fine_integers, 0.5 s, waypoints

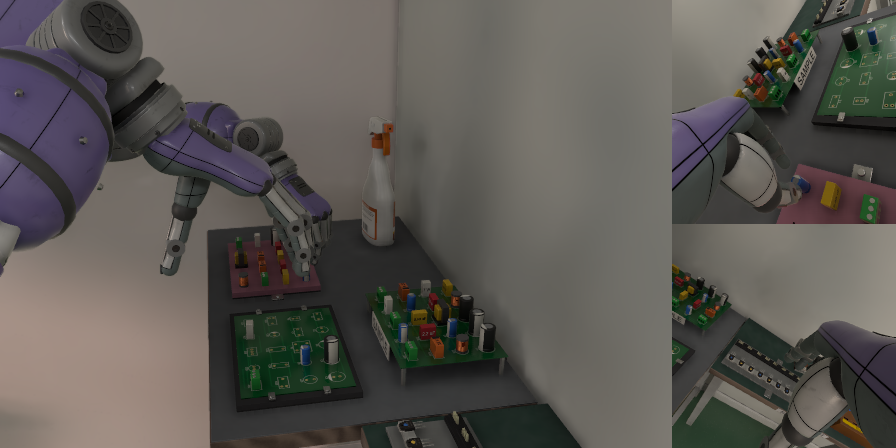R 459 -238 285, 0 0 -100, 100 0 0, 96, tips 15 -12 123, 21 106 124, 4 106 125, -13 107 122. L 574 259 59, 2 -1 -100, -73 68 -2, 9, tips 15 -30 125, 15 -64 125, 6 -44 74, -10 -40 66. Base. Camera 467 -822 546, 14 92 -37, 99 -15 -1
45855,-23808,28487,22215,22211,8,9600,1494,-1202,12307,2111,10563,12425,395,10632,12533,-1255,10667,12163,57374,25909,5921,-12466,28739,-297,913,1487,-2956,12470,1542,-6370,12548,629,-4369,7412,-1008,-4040,6607,0,0,0

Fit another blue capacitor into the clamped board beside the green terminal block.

45868,-23799,28474,22215,22213,5,9600,1492,-1200,12307,2112,10562,12425,393,10631,12533,-1256,10666,12164,57365,25916,3783,-12466,28734,-287,326,1487,-3506,12471,1542,-5970,12548,647,-4359,7394,-1009,-4061,6656,-12,-7,1
